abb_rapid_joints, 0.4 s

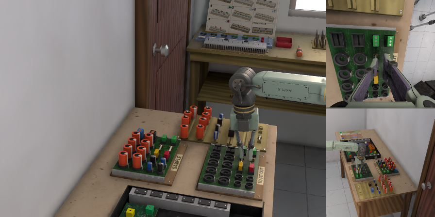R joints -36 112 95 91 66 93 76, 735 -79 50, -11 8 -99, -78 62 14, 14. Torso joints 567. Base. Camera 1545 939 809, -40 -81 -43, -90 44 3
MoveAbsJ [-35.9,112.0,94.7,90.6,65.9,93.0,75.6], vmax, fine, tool0;
g_MoveTo 14.0;
Set_torso [566.5];
Set_base [0.0,0.0,0.0];

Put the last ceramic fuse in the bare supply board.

MoveAbsJ [-36.2,112.4,92.0,90.9,59.8,95.6,45.4], vmax, fine, tool0;
Set_base [0.2,0.0,0.0];
